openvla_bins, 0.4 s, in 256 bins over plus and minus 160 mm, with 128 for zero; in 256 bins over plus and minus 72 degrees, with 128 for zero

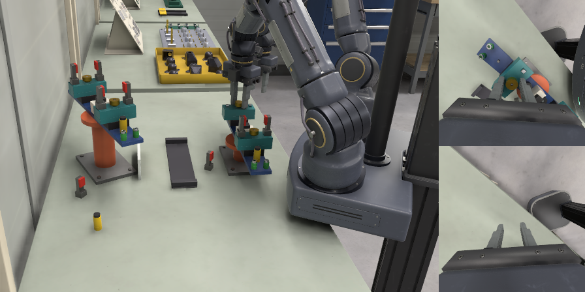R 137 -206 1667, -4 89 45, 81 30 -51, 36. L 62 -135 1454, -4 89 45, 75 33 -58, 33. Base. Camera 1536, 4 -89 -45

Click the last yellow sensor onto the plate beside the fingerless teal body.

128 128 128 128 128 128 83 128 128 127 128 115 121 3 128 128 128
